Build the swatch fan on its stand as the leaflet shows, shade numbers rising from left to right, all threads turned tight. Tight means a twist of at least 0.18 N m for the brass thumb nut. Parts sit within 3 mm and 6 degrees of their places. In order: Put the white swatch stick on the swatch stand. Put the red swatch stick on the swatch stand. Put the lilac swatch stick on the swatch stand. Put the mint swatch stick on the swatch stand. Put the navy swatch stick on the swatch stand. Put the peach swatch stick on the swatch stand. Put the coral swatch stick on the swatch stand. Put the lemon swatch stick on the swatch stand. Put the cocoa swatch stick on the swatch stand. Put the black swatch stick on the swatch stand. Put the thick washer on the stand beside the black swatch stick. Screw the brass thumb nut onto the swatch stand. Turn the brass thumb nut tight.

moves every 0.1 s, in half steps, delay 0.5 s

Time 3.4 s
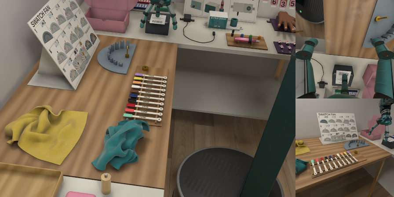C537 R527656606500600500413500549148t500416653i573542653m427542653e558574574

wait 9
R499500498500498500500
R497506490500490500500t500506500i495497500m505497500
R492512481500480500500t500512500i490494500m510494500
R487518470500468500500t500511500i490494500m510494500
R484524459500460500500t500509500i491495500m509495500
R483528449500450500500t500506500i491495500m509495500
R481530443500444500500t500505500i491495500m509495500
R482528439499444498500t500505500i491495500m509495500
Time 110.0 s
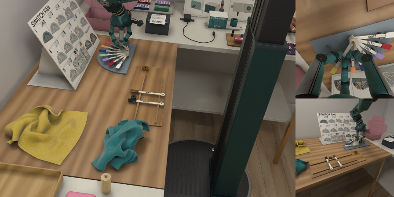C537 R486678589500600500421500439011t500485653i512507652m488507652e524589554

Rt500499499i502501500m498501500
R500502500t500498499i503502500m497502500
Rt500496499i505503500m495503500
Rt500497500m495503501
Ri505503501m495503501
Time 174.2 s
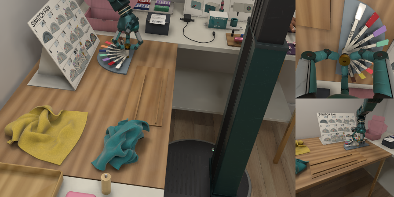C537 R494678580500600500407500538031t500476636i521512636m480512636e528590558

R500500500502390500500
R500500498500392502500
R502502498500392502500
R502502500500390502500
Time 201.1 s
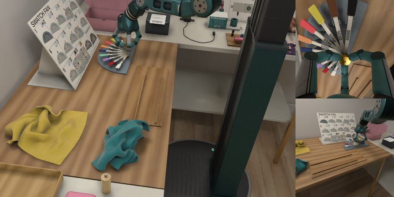C537 R494678580500600500592500462021t500481635i517510635m484509635e563605537

Rt500509494i490491492m510491492
R500498500500498500500t500503498i497497498m503497498
R500498500500494500500t500499500i500500501m499500500
R502498500500486500500t500499500i501500500
R502500500500478500500t500498500m499501500
R500500500500462500500t500498499i501501499m499501499
R500500500500446500500t500498499m498501499
R500500500500424500500i501501499
R500500500500410498500
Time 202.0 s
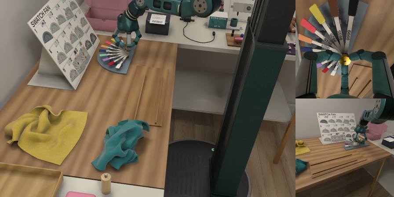C537 R494678580500600500593500464024t500480636i518510636m483510636e563605537

R500500502500404500500t500500501i501501501m499501501
R500500502498402500500
R498500502498402500500
R498500502500402498500
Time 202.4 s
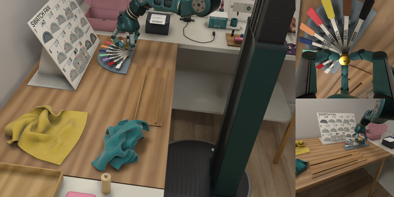C537 R494678580500600500600500498028t500477635i519511636m481511635e561604540

R500500502500402498500t500499501
R500500500498402498500
R500500500498402498500
R500498500500402498500
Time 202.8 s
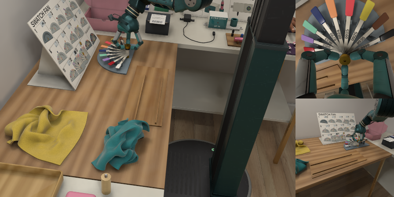C537 R494678580500600500576500565030t500476636i521512636m480512636e552602549

R500498500500404500500
R498500500500414500500
R498500498500448498500
R500498500500482498500
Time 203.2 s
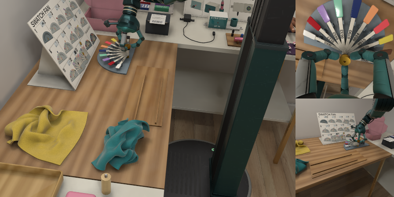C537 R494678580500600500522500598031t500476637i521512636m480512636e544598556

hold
R500500500
Rt500504500i497498500m502499501
Rt500505500i496498500m504498501
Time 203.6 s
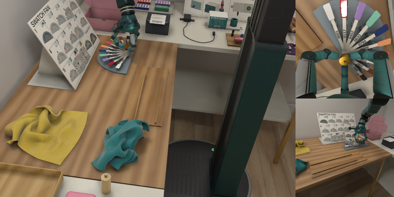C537 R494678580500600500449500586031t500476637i521512636m480512636e532591560

Rt500505500i496498500
Rt500504500i496498500m502499500
R500500500500502500500t500503497i495497496m506497495
Rt500507494i488493491m513493491
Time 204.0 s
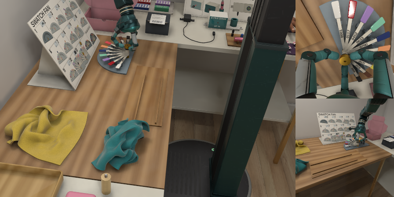C537 R494678580500600500446500584031t500476637i521512636m480512636e532591560

Rt500508493i487493490m513492490
R500498500500502500500t500507495i488493492m512493492
R500498500500506500500
R500498500500514502500
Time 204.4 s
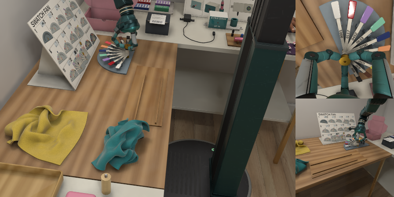C537 R494678580500600500446500584024t500480637i518510637m482511637e532591560

R500498500500518502500
R500498500500518500500t500508495i488493491m513493491
R500498500500518500500t500509494i486492490m514492490
R500498500500518500500t500510493i484491488m516491488
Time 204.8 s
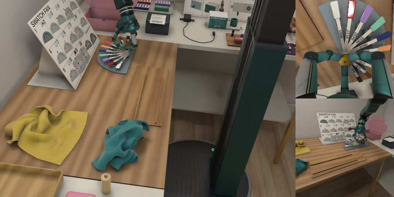C537 R494678580501600500447500585021t500481635i517510635m483510636e532591560

R500500500500496500500t500511493m517490488
R500500500500490500500
hold
hold
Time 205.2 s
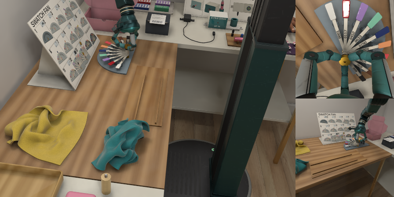C537 R494678580500600500459500591021t500481635i516509635m483510636e534592560

hold
R500498498500510500500
R500498498500520500500m516491489
R500500500500526500500
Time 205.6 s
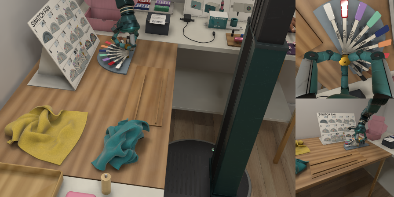C537 R494679580500600500458500591021t500481635i516509635m484510635e534592560

R500500500500530500500
R500500498500534500500t500510493i485491489m515491489
R500500498500534500500
R502500500500532500500
R502500500500528502500t500509494m517490487
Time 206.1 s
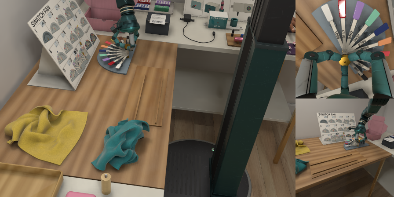C537 R494678580500600500467500594021t500481635i516509635m483510636e535593560

R502500500500518502500
hold
hold
hold
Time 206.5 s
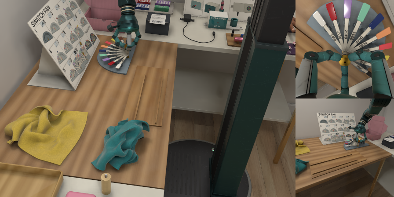C537 R494678580501600500486500599021t500482635i516509635m482510636e538594559

hold
hold
hold
hold
